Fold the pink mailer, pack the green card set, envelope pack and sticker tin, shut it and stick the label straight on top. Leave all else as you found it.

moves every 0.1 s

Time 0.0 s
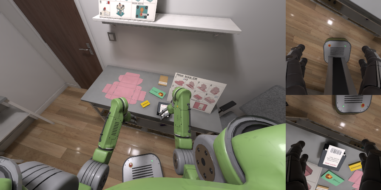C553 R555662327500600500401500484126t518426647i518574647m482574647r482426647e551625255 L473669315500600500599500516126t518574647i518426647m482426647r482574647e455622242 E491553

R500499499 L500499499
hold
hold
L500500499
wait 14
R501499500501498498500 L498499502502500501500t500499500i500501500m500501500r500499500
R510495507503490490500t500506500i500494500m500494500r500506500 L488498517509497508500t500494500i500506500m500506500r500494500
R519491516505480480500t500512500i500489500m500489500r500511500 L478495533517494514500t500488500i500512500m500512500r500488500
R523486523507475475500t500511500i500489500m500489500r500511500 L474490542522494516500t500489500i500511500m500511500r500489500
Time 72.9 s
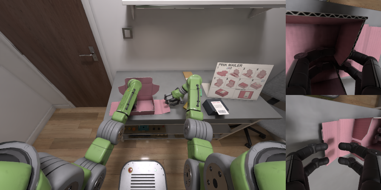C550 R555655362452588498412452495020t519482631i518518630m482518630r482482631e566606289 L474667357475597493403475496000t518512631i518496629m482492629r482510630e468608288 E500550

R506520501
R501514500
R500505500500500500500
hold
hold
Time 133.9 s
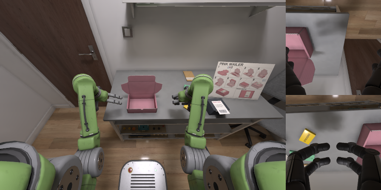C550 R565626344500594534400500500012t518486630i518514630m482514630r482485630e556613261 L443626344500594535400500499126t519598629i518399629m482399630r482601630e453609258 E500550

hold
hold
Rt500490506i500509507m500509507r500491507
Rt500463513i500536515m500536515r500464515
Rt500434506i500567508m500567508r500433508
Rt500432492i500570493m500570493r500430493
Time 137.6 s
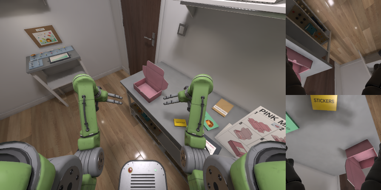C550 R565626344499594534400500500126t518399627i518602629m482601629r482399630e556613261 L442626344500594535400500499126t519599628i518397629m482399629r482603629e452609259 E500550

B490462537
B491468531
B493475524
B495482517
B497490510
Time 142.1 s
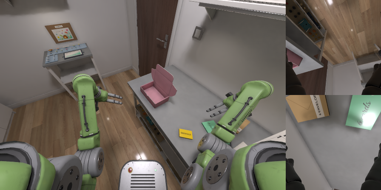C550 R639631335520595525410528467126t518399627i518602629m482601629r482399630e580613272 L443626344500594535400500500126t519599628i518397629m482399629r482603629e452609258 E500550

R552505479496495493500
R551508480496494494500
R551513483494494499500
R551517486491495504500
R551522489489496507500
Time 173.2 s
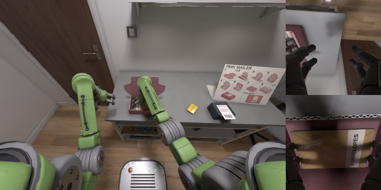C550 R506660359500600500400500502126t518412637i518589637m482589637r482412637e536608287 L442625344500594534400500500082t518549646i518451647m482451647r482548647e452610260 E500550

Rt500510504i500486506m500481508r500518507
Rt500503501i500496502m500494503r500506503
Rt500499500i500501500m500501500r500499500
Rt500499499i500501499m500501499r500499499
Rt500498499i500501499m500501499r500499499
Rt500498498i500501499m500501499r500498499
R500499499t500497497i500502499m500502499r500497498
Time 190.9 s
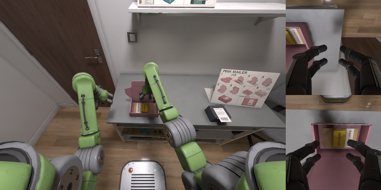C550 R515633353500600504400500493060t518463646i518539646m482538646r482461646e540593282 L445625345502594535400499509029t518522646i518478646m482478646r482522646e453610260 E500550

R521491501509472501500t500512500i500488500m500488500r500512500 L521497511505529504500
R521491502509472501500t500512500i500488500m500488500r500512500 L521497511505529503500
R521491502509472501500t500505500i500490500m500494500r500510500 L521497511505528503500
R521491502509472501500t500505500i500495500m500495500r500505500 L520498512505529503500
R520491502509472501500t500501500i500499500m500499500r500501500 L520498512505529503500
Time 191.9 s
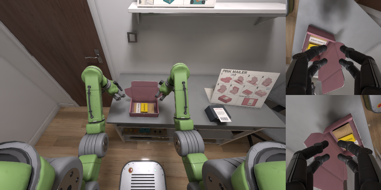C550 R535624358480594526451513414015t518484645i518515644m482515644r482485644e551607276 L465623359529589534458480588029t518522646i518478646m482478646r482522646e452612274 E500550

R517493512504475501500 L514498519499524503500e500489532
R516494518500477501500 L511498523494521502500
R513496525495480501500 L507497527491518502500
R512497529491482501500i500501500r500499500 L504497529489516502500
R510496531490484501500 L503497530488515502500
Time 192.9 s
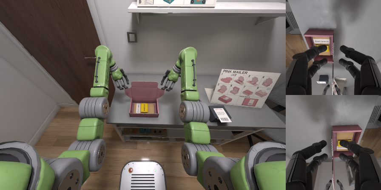C550 R544622374467595500497499400029t518477647i518522647m482522647r482478647e558589301 L471622377533595498503501600029t518522646i518478646m482478646r482522646e453586304 E500550

Re500489500
R500501501
hold
L500500501
Re499487499 L500499500
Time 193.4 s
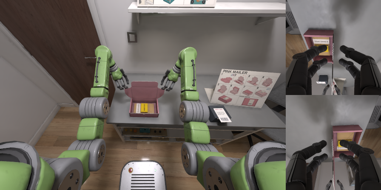C550 R544622375468595500497499400029t518477647i518522647m482522647r482478647e558589301 L471622377533595498503501600029t518522646i518478646m482478646r482522646e453586304 E500550

Re499487499
hold
hold
Re499487500
hold
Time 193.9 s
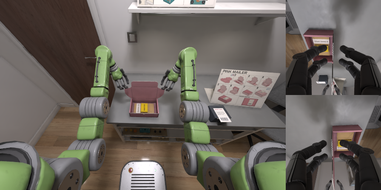C550 R544622375468595501497499400029t518477647i518522647m482522647r482478647e558589302 L471622378533595499503501600029t518522646i518478646m482478646r482522646e453586304 E500550

hold
R496508499500499500500 L502508498
R493517500 L505518498e502509500
R492523500 L507523499
R492521501t500503500i500497500m500497500r500503500 L507521500t500498500i500502500m500502500r500498500
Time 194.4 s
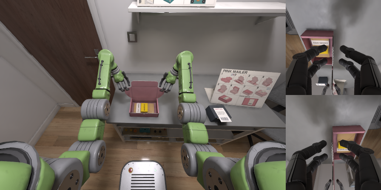C550 R541629375468595500498499400029t518478647i518522647m482522647r482478646e557593302 L473628378533595498503501600029t518522646i518478646m482478646r482522646e454588304 E500550

R495513500t500505500i500495500m500495500r500505500 L505513500t500496500i500505500m500504500r500496500
Rt500505500m500495500 Lt500496500m500504500
Rt500505500i500495500m500495500r500505500 Lt500496500i500505500m500504500r500496500
Rt500505500i500495500m500495500r500505500 Lt500496500i500505500m500504500r500496500
Rt500505500i500495500m500495500r500505500 Lt500496500i500505500m500504500r500496500
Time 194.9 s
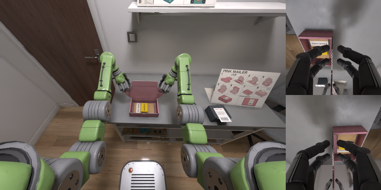C550 R540631376468595500498499400013t518486647i518515647m482515647r482485647e557596302 L474631378533595499503501600015t518516646i518485646m482484646r482516646e454591304 E500550

Rt500505500i500495500m500495500r500505500 Lt500496500i500505500m500504500r500496500
Rt500505500i500495500m500495500r500505500 Lt500496500i500505500m500505500r500496500
Rt500505500i500495500m500495500r500505500 Lt500496500i500505500r500496500
Rt500505500i500495500m500494500r500505500 Lt500496500i500505500m500505500r500496500
Rt500505500i500495500m500494500r500505500 Lt500496500i500499500m500505500r500496500
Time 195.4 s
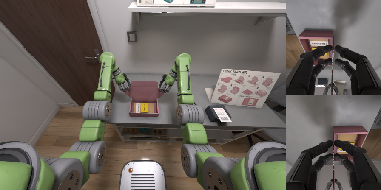C550 R540631376468595500498499400001t518492647i518509647m482508647r482491647e557596302 L473631378533595499503501600003t518509646i518491647m482490647r482511646e454591304 E500550

Rt500502499i500498499m500498499r500502499 Lt500496500i500498500m500505500r500496500
Rt500509495i500486493m500487493r500513493 Lt500496500m500501500r500496500
Rt500517490i500475486m500476485r500525486 Lt500501500r500495500
Rt500522487i500469480m500469480r500531480 Lt500496498i500508497m500508496r500494497
Rm500470481r500530481 Lt500488494i500520491m500521490r500483491
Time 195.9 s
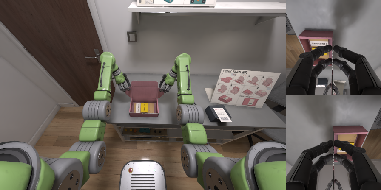C550 R540631376468595500498499400000t518494646i518507646m482506646r482493646e557596302 L474631378533595498503501600000t518506646i518491646m482491647r482506646e454591304 E500550

Ri500470481 Lt500481489i500529483m500531482r500474483
Rr500529482 L500499498t500480488i500529482m500532480r500471481
R500499498500502500500 L500499498500498500500i500528483m500530481
R499499495500511500500 L500499495500488500500r500472482
R498499491501521500500 L500499491501478500500
R498498488502527500500 L501499488502473499500
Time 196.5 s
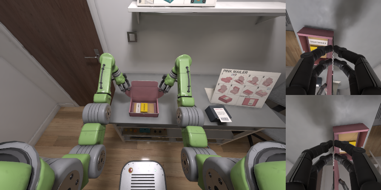C550 R540631374468595505483500401000t518494646i518507646m482506646r482493646e556598297 L473631376532595504487500599000t518505645i518493645m482493646r482506645e454593299 E500550

R497498486503528500500 L502499486503472499500
R496500486504528501500 L503500486504472499500
R495501486505528501500 L504501486505472499500
R495502487506528502500 L504502486506472498500
R494502486507527502500 L505502486506473497500
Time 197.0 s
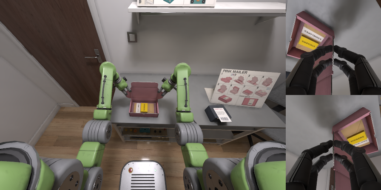C550 R538631369475593527438506422000t518494646i518507646m482506646r482494646e554609283 L475631371526593527441494581000t518505645i518493645m482493646r482506645e456604283 E500550

R494502486507527503500 L506503486506473496500
R493502487507527504500 L506502486507473496500
R492503488507527505500 L507503487507473495500
R492504488508527505500 L507504488507473494500
R492505488508527506500 L507505488508473494500
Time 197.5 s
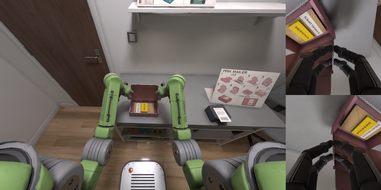C550 R535633364488587548408509461000t518494646i518507646m482506646r482494646e551618268 L478633366515587547410492543000t518505645i518493645m482493646r482505645e458612267 E500550

R492505489509526507500 L507505488508474493500
R492505489510526507500 L508505489509474492500
R493507489511524508500 L508507489510475492500
R494510486514520507500 L506511486514480492500
R496514484518514505500e514501447 L504514483519486494500e494513476
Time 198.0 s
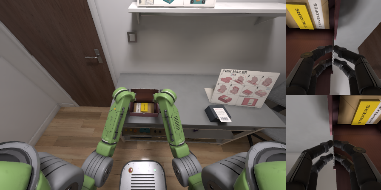C550 R532636358502576565400499504000t518494646i518507646m482506646r482494646e551625252 L481636360501576565400501500000t518505645i518493645m482493646r482505645e458620252 E500550

R498519481524506502500 L501519480524494497500
R501522479527500499500 L498523479527500499500
R502524481527496496500 L496524480527504502500
R503521485523494495500t500516492i500477488m500476487r500522488 L496521485524506504500
R502514491514496496500t500506498i500492497m500491497r500508497 L498515491515505504500
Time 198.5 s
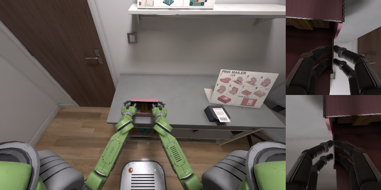C550 R532647351503542591400499504000t518494646i518507646m482507646r482494646e562630225 L481646353501542591400502501000t518505645i518493645m482492646r482505645e447630227 E500550

R501507497506498498500t500499500i500501500m500499500r500499500
Rt500499500m500501500r500499500
Rt500499499i500502499m500501499r500499499
Rt500499499i500502500m500502499r500499499
Rt500495499i500506500m500506499r500495499
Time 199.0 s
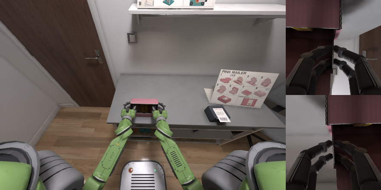C550 R532648350502537593400500502003t518491646i518509646m482510647r482491646e564631222 L481648352502538593400500503000t518505645i518493645m482493646r482505645e446631225 E500550

Rt500491500i500507501m500509500r500492501
Rm500507500r500493501
Rt500496500i500504500m500503500
R500498497i500502500r500498500
R500492484500499499500t500501500
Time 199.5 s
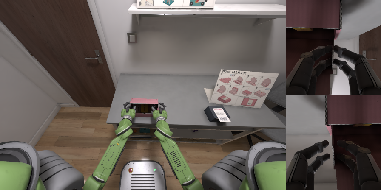C550 R532648350502537593400500502018t518482646i518517646m482517646r482484647e564631222 L481648352502538593400500503000t518505645i518493645m482492646r482505645e446631225 E500550

R500485470500498497500t500502500i500498500m500498500r500503500e518495480
R499476461499496495500t500504500i500496500m500496500r500505500e524498478 Le500503500
R498469461498495492500t500504500i500496500m500496500
R496464467497492489500t500504500i500495500m500496500r500505500
R493464478496490485500t500504500i500495500m500496500r500505500
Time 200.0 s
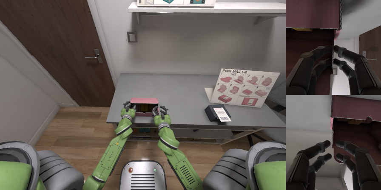C550 R531634333499540592401511494009t518487646i518512646m482513646r482488647e575625213 L481646352502538593400500503000t518505645i518493645m482493646r482505645e446630225 E500550

R489467494493485478500t500504500i500495500m500496500r500505500 Lt500480488i500527484m500531480r500473483
R486470509491481472500t500504500i500495500m500496500r500505500
R484472518491478470500t500504500i500495500m500496500r500505500
R483475520491478469500t500504500i500496500m500495500
R482483519490478469500t500501500i500499499m500499499r500502499
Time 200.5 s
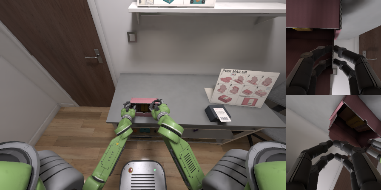C550 R524619336492554584423550460000t518493647i518506647m482508647r482494647e565622226 L481646352502538593400500503000t518505645i518492645m482493646r482505645e446630225 E500550

R482491517490478468500t500506497i500490495m500490495r500510495
R482497515490478469500t500504498i500493497m500494497r500507497
R481501514491478469500t500505498i500492497m500492497r500508497
R481504514491479470500t500503499i500494498m500495498r500506498
R483506512491481472500
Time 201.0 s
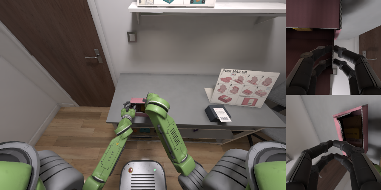C550 R515618344498571571480569430000t518493646i518505646m482507646r482495647e552617246 L481646352502538593400500503000t518505645i518492645m482493646r482505645e446629225 E500550

R489513507494488482500
R495519503498495493500i500495498
R500514500t500503499m500495498r500505498
R501507499
R501503500
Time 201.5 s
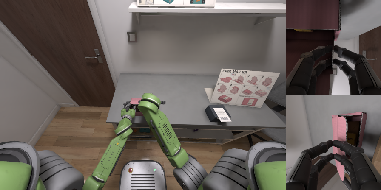C550 R512624345502574567499567426000t518493647i518505647m482507646r482495647e549616250 L481647352502538593400500503000t518505645i518492645m482493646r482505645e446630225 E500550

hold
Rm500496498
Rt500503498r500505497
Rm500497498 L501498499
Rm500497499 L501497498
Rt500502499i500496498r500505498
L501497498
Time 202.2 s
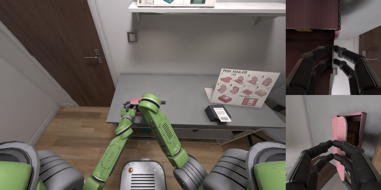C550 R512624345502575567499567425000t518492646i518505646m482507646r482494646e549616250 L481646352502538593400500502000t518505645i518492645m482493646r482505645e446630224 E500550

Rm500498499r500504498
hold
Lt500485492i500520490m500523487r500481489
Lt500496498i500506498m500507497r500494498
Lt500501500i500499500m500499500r500501500
Lt500501500m500499500
Lt500501499i500498499m500498499r500501499
Rm500499499r500504498 Lt500501499i500498499r500501499
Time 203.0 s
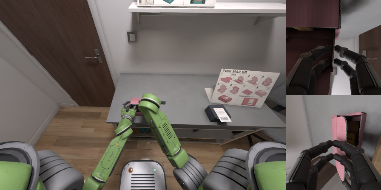C550 R512624345502575567499567425000t518492646i518505646m482507645r482494646e549616250 L481646351502538593400500502003t518509646i518491645m482490646r482509646e446629224 E500550

Lt500506500i500493501m500494500r500506500
Lt500508500m500493501r500509500
Lt500507501i500495501r500507501
hold
L499499497t500501500i500499500m500500501
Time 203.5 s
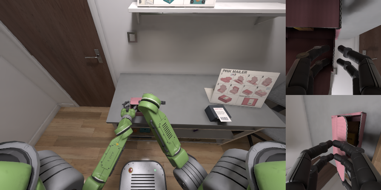C550 R512624345502575567499567425000t518492646i518505646m482507645r482494646e549616250 L481646351502538593400500503018t518517647i518484646m482484647r482517646e446629224 E500550

L495494487500499502500t500495498i500508497m500508497r500493497
Re500500499 L488490480499499502500t500497500i500502500m500502500r500498500e491499482
L473492486495498500500t500495499i500507498m500508497r500492498
R500503498501500501500 L461495500490497499500t500489496i500515494m500516493r500484494
R501511493504499501500 L464494515480498499500t500501501i500497501m500497501r500502501
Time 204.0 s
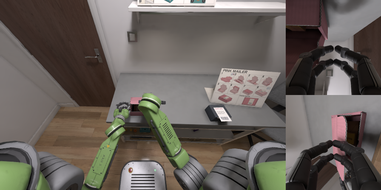C550 R512624345501574567499567426000t518492646i518505646m482507645r482494646e550616250 L469642347499547588400500499000t518508644i518495643m482494643r482507643e447626218 E500550

R502519488507499500500i500497498 L476494524471499499500
R502523486508499500500 L489493530467501499500
R502523486508499500500 L496495535466502499500
R502522488508499500500t500502499 L503499540467503495500
R501520489507500500500 L510503543469504491500
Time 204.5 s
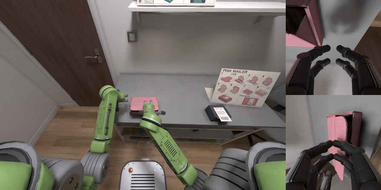C550 R512634338500564577501577436000t518493646i518506646m482507645r482494646e559622238 L465641364506586550400506501013t518514647i518485646m482486646r482514646e456617256 E500550

R501517491507500500500 L515508542472505489500
R500515491506500500500 L518509540475505488500
R501503497 L524512537478505487500
R501486506r500503499 L531515535480504485500
R500473513499500501500 L538519529483502482500
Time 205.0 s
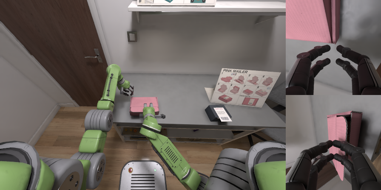C550 R512634338500560580501580440000t518493646i518506646m482508645r482494646e562623234 L478647382530595510405530503013t518514647i518485646m482486646r482514646e456597296 E500550

R500470516497500500500m500498499 L543522524486501481500
R500470517497500500500 L545525517489501482500
R500471519498500500500 L544525511492500485500
R500474515498500500500 L538525503496500490500
R500478507498500500500 L531523496
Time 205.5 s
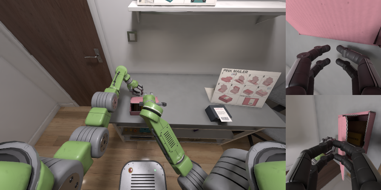C550 R512620346500564577501577436000t518493646i518506646m482508645r482495646e553619243 L499658388553585495415553498013t518514647i518485646m482486646r482514646e460590315 E500550

R500484494 L520518491500499499500
R500490480i500496499 L510510487
R500495475 L503503489
R500498478
R500499487m500497499
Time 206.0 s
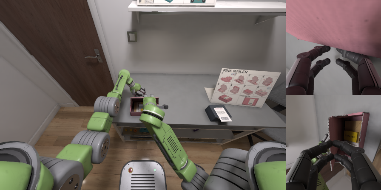C550 R512617338500564577501577436000t518492646i518505646m482508645r482495646e555618241 L503661385553585496415553497013t518514647i518485646m482486646r482514646e462594312 E500550

R500500495r500503498
hold
L500499499
hold
Rr500504499
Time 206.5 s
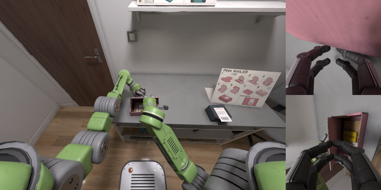C550 R512617337500564577501577436000t518492646i518505646m482508645r482495645e556618240 L503661385553585496415553497013t518514647i518485646m482486646r482514646e462594312 E500550

hold
R499500498 L499500498
hold
hold
R500499500
R501499509498499500500e492501508
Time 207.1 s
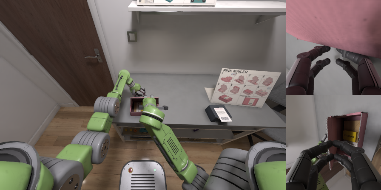C550 R512617337500564577501577436000t518492646i518505646m482508645r482495646e556618240 L503661385553585496415553497013t518514647i518485646m482486646r482514646e462594312 E500550

R502499517496498500500e486503517
R502500516
R501503510
R500505505
R500506503501500500500
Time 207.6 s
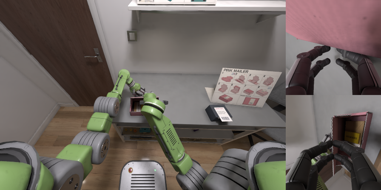C550 R513617344499567574502574433000t518492646i518505646m482508645r482495646e552618245 L503661385553585496415553497013t518514647i518485646m482486646r482514646e462594311 E500550

R500509497504500500500
R500515491507500500500
R501520487509500500500
R501522488509500500500r500502500
R501522491509500499500
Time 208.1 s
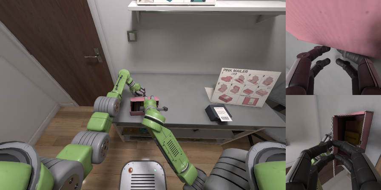C550 R513623340497558582501582442000t518492646i518505646m482509646r482497644e559623237 L502660386553585496415553497014t518515647i518485646m482486646r482514646e462594313 E500550

R500522494510500499500
R500523498511501499500
R500524501513501499500r500500501 Lt501500499i500500501
R500525504514500499500 Lt501499499
R499526506513500499500m500496498 Li500499501
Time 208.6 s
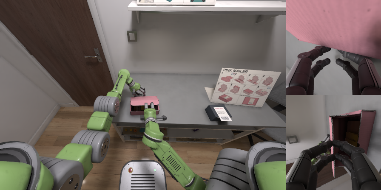C550 R513631338497539592501592461000t518493646i518504646m482510646r482498642e568627229 L502660386553585496415553497013t518516647i518486647m482486646r482514646e462594313 E500550

R499524507511501499500t500505498i500494498m500492497r500503501
R499521506509501500500i500494498m500491497r500504500 Lt501498499
R500518507507500500500m500490497r500504500 Lt501498500i500498500
R500515509505500500500
R500512509503500500500t500505498i500494497m500490496r500505499
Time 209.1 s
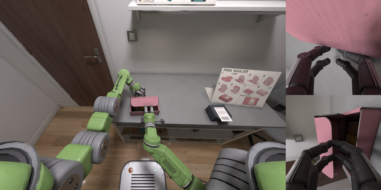C550 R513641342497526597501597474000t518493646i518503646m482510647r482498644e570631227 L502660385553585496415553497013t519515647i518486646m482486646r482514646e462594312 E500550

R499509509
R500506506m500489496r500506499
R500501502499500500500i500492496r500506498
R500491496494500499500t500500499i500499498m500496497r500499500
R500481490487501499500t500489500i500513500m500508499r500485502 Li500499501
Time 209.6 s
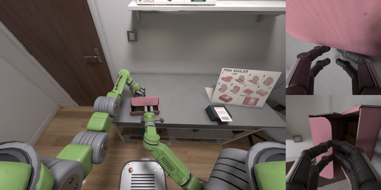C550 R513642344498527596501596473000t518492646i518505646m482510647r482498645e568631228 L502660385553585496415553497013t519514647i518485646m482486646r482514646e462594312 E500550

R500474489482500500500t500481501i500522501m500517500r500475502
R499472491479500500500t500482500i500521501m500517500r500475501
R499469497474500500500t500487500m500512500r500480500
R498468502470500499500r500486500
R498470508468499499500r500490500
